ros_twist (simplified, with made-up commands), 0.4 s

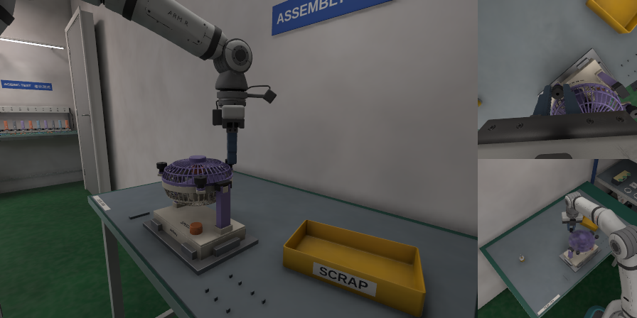R 556 -282 170, -1 0 -100, -80 -61 0, 20. Base. Camera 98 -593 275, 83 53 -19, 54 -84 1

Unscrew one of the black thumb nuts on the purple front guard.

twist: {linear: {x: 0.004, y: 0.009, z: 0.000}, angular: {x: 0.01, y: -0.01, z: 2.24}}
gripper: {position: 0.010}
cmd_vel: {linear: {x: 0.000, y: 0.000}, angular: {z: 0.000}}
